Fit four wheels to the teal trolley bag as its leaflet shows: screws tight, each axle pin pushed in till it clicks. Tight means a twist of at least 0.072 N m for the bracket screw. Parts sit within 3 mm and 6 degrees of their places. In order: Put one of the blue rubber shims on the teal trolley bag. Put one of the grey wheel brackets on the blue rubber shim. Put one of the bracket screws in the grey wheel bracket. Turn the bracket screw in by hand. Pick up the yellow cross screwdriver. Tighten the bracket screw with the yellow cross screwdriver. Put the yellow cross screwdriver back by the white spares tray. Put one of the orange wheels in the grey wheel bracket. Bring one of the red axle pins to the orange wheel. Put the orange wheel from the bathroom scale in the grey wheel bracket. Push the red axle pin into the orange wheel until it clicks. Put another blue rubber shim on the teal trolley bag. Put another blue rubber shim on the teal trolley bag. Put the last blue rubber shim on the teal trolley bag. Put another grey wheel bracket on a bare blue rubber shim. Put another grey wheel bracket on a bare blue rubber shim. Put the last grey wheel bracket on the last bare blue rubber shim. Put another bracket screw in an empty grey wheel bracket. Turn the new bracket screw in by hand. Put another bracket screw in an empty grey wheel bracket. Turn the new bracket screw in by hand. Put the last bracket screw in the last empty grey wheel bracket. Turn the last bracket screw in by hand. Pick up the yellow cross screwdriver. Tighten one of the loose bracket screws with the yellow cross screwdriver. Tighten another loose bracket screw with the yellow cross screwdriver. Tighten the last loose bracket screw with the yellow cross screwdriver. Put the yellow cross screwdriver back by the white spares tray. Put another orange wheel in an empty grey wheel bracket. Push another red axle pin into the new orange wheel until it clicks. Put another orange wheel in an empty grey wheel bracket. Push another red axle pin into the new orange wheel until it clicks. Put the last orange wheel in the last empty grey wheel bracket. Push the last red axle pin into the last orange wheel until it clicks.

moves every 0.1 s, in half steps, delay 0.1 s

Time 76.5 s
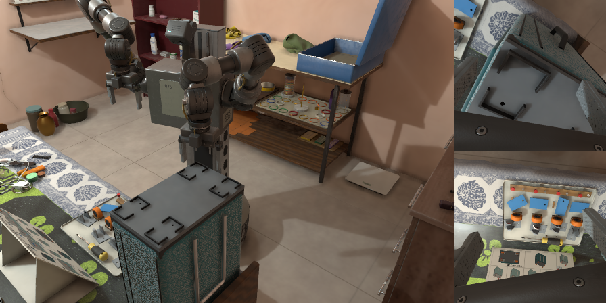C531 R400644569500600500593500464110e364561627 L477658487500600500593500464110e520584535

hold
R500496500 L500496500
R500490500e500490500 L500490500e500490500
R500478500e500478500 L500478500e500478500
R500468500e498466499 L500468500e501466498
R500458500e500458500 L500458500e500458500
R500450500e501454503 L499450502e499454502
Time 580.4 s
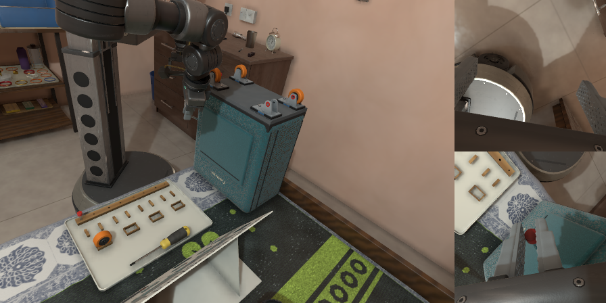C534 R490585435491593537469462587014e452512369 L447636652500600499600500497110e429513682

R591418525502486467500
R596420524500486466500
R598424523500484466500
R603428523498484467500e543464523
R607434522498486467500
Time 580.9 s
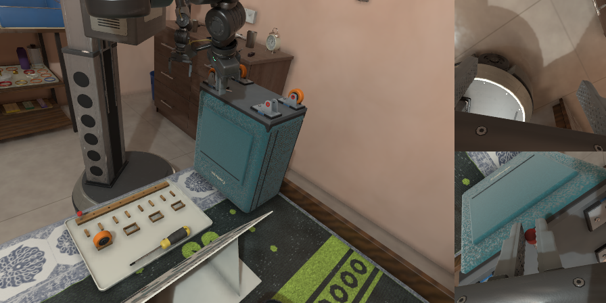C534 R511567440510592537450473582014e461504373 L447636652500600499600500497110e429513682

R612444522496486466500
R617456520496486466500
R620484512493486467500
R618514505493488469500e543510527
R600552496495490474500e531528519
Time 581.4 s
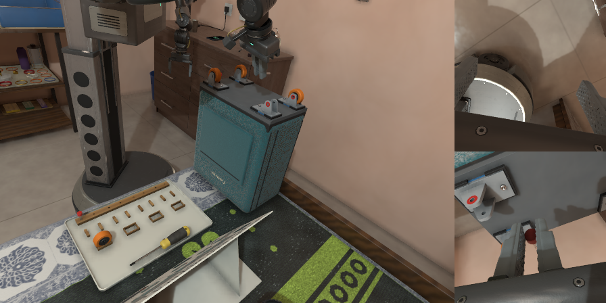C534 R540557445531588536434492575014e474501381 L447636652500600499600500497110e429513682

R575576488496494481500
R546584486498498489500
R526572489
R514544497
R510518506
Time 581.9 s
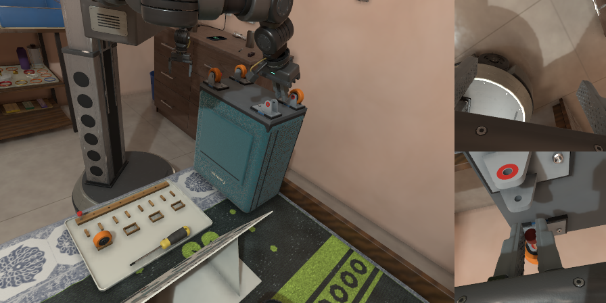C534 R555574443539585536431501572014e478510383 L447636652500600499600500497110e429513682

R507504509
R505500508
R505500504
hold
hold
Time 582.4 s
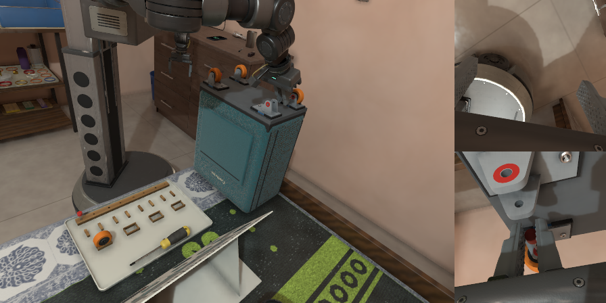C534 R557574444539585536431501572014e479510385 L447636652500600499600500497110e429513682

hold
hold
R500498504
R502496507497502501500
R503496508
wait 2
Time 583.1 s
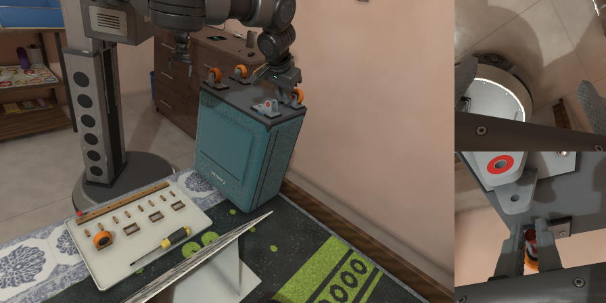C534 R558573446539585534432502573014e481510386 L447636652500600499600500497110e429513682

hold
hold
hold
R500502500502502501500
hold
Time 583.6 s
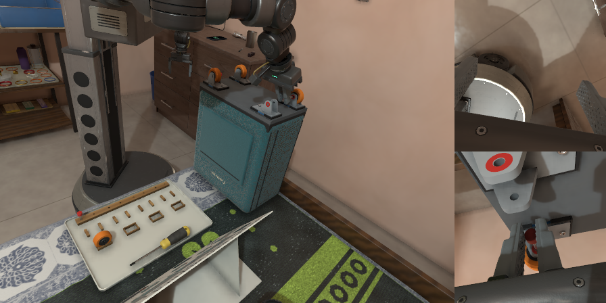C534 R558574446539585534432501573014e481510386 L447636652500600499600500497110e429513682

hold
R500500500
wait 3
R503498503
R508498507499500502500
R513498511
